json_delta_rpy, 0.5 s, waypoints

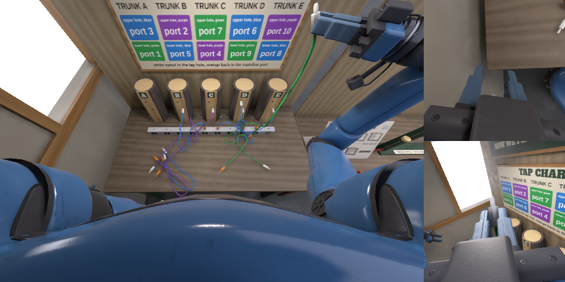R 454 -231 1591, 50 87 -1, 87 -50 -2, 15. L 207 548 1099, 50 22 -84, -20 -91 -35, 36. Base. Head 0 62. Camera 95 0 1738, 47 0 -88, 0 -100 0

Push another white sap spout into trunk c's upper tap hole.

{"right": {"position": {"x": 0.0, "y": 0.0, "z": -4.0}, "rotation": {"roll": 0.2, "pitch": -0.2, "yaw": 0.0}, "grip": 0.00}, "left": {"position": {"x": 0.5, "y": -1.0, "z": 0.4}}}
